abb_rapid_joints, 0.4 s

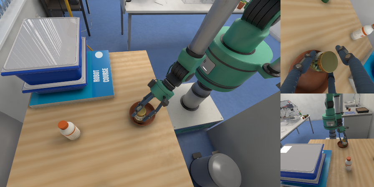R joints -22 14 53 105 0 -38 90, 640 247 84, 66 27 -70, 65 27 71, 70. Torso joints 163. Camera 746 496 690, -19 -51 -84, -97 21 10
MoveAbsJ [-22.0,14.3,53.3,105.3,-0.2,-38.1,90.0], vmax, fine, tool0;
g_MoveTo 69.6;
Set_torso [163.5];

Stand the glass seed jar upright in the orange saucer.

g_MoveTo 90.3;
